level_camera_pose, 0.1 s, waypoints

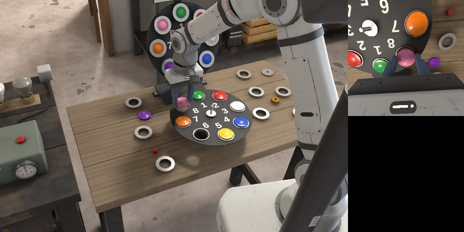R 46 741 874, 0 100 0, -92 0 -40, 43. Camera 847, 2 68 73, 100 -2 0
R511685469500600500408500460043

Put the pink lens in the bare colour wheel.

R511686468499600501408500460040
